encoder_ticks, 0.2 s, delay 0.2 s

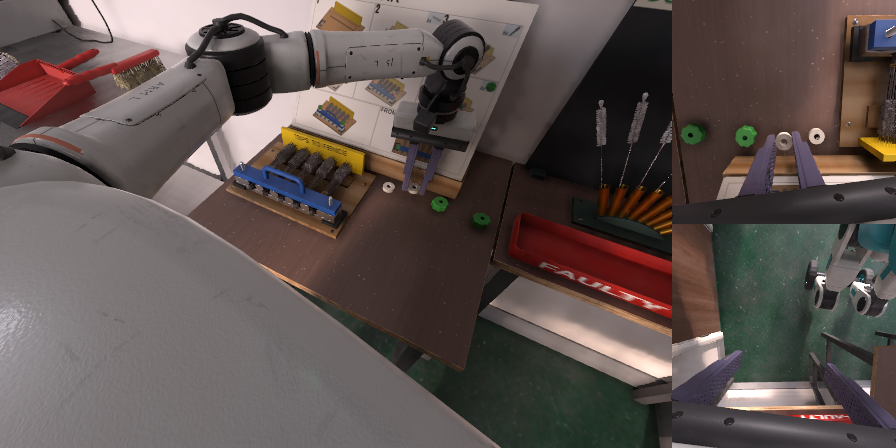R joints 118 76 -87 119 -68 113 -132, 330 -345 224, 0 0 -100, 0 100 0, 128. L joints 87 27 -88 69 -93 89 -121, 574 182 36, 0 0 -100, -30 95 0, 25. Torso joints 251. Base. Head 38 52. Camera 130 46 453, 49 38 -78, 62 -79 0
3389,2911,1062,3406,1275,3328,548,128,3035,2359,1044,2829,992,3060,666,25,251,0,0,2048,2480,2636

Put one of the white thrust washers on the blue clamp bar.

3389,2910,1063,3406,1276,3329,549,128,3117,2415,1078,2887,1037,3156,702,0,251,0,0,2048,2480,2636
